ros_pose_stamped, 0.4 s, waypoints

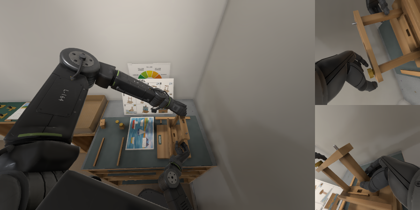R 407 -25 154, 90 36 -23, 32 -93 -20, 16, tips 12 22 105, 18 50 106, 3 51 106, -11 51 102, -23 46 92. L 555 7 261, 74 -26 -62, 44 88 16, 31, tips 13 -10 104, 13 -69 105, 6 -37 62, -8 -34 55, -18 -33 49. Base. Head 17 46. Camera 131 24 722, 66 20 -72, 29 -96 0
right_pose: {position: {x: 0.4071, y: -0.0248, z: 0.1538}, orientation: {x: -0.782, y: -0.067, z: -0.593, w: 0.181}}
right_gripper: {position: 0.0156}
right_thumb: {thumb_x: 0.0124, thumb_y: 0.0224, thumb_z: 0.1047}
right_index: {index_x: 0.0177, index_y: 0.0504, index_z: 0.1056}
right_middle: {middle_x: 0.0026, middle_y: 0.0509, middle_z: 0.1057}
right_ring: {ring_x: -0.0110, ring_y: 0.0505, ring_z: 0.1023}
right_little: {little_x: -0.0228, little_y: 0.0464, little_z: 0.0920}
left_pose: {position: {x: 0.5554, y: 0.0067, z: 0.2610}, orientation: {x: 0.238, y: 0.868, z: -0.029, w: 0.435}}
left_gripper: {position: 0.0309}
left_thumb: {thumb_x: 0.0127, thumb_y: -0.0096, thumb_z: 0.1040}
left_index: {index_x: 0.0128, index_y: -0.0692, index_z: 0.1053}
left_middle: {middle_x: 0.0056, middle_y: -0.0371, middle_z: 0.0617}
left_ring: {ring_x: -0.0085, ring_y: -0.0338, ring_z: 0.0552}
left_little: {little_x: -0.0182, little_y: -0.0332, little_z: 0.0485}
base: {forward: 0.0000, left: 0.0000, turn_left: 0.000}
head: {pan: 0.290, tilt: 0.807}

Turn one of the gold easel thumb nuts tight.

right_pose: {position: {x: 0.3966, y: -0.0292, z: 0.1564}, orientation: {x: -0.781, y: -0.066, z: -0.593, w: 0.182}}
right_gripper: {position: 0.0215}
right_thumb: {thumb_x: 0.0123, thumb_y: 0.0193, thumb_z: 0.1050}
right_index: {index_x: 0.0176, index_y: 0.0540, index_z: 0.1058}
right_middle: {middle_x: 0.0026, middle_y: 0.0547, middle_z: 0.1059}
right_ring: {ring_x: -0.0110, ring_y: 0.0543, ring_z: 0.1025}
right_little: {little_x: -0.0227, little_y: 0.0504, little_z: 0.0920}
left_pose: {position: {x: 0.5395, y: 0.0071, z: 0.3002}, orientation: {x: 0.238, y: 0.868, z: -0.029, w: 0.435}}
left_gripper: {position: 0.0308}
left_thumb: {thumb_x: 0.0128, thumb_y: -0.0091, thumb_z: 0.1040}
left_index: {index_x: 0.0128, index_y: -0.0690, index_z: 0.1053}
left_middle: {middle_x: 0.0056, middle_y: -0.0361, middle_z: 0.0626}
left_ring: {ring_x: -0.0085, ring_y: -0.0338, ring_z: 0.0557}
left_little: {little_x: -0.0182, little_y: -0.0331, little_z: 0.0500}
base: {forward: -0.0001, left: 0.0000, turn_left: 0.000}
